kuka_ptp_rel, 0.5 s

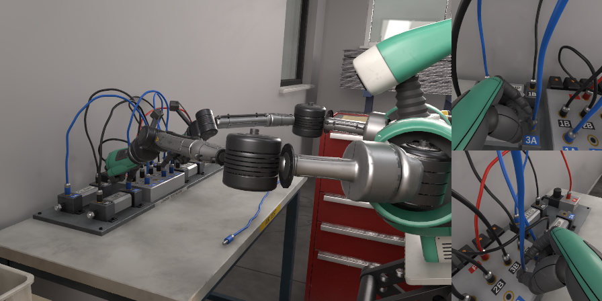R joints 110 10 -94 60 45 -81 138, 777 -55 101, 58 24 -78, 35 -94 -2, 2, tips 15 34 124, 16 59 125, 7 44 70, -10 41 62, -21 39 55. L joints 110 32 -98 65 76 -35 77, 796 114 96, 26 -59 -77, -93 -35 -4, 0, tips 9 -38 123, 16 -58 125, 7 -44 72, -10 -41 64, -21 -39 58. Torso joints 133. Base. Camera 132 986 413, 38 -90 -21, -92 -40 5

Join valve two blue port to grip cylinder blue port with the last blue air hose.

R: PTP_REL {A1 0.13, A2 0.13, A3 0.05, A4 0.27, A5 0.06, A6 -0.21, A7 -0.02}
R: GRIP(15.3)
R: SET_thumb({thumb_x 0.0, thumb_y -1.2, thumb_z -0.2})
R: SET_index({index_x 0.0, index_y 1.2, index_z -0.2})
R: SET_middle({middle_x 0.0, middle_y -0.5, middle_z 4.2})
R: SET_ring({ring_x 0.1, ring_y -0.1, ring_z 1.1})
R: SET_little({little_x -0.3, little_y -0.1, little_z 1.4})
L: PTP_REL {A1 0.07, A2 0.43, A3 0.13, A4 0.27, A5 0.25, A6 -0.10, A7 -0.34}
L: GRIP(16.5)
L: SET_index({index_x 0.0, index_y -0.8, index_z -0.1})
L: SET_middle({middle_x 0.0, middle_y 0.0, middle_z 1.0})
L: SET_ring({ring_x 0.0, ring_y 0.0, ring_z 1.2})
SET_base({forward 0.0, left 0.0, turn_left -0.06})
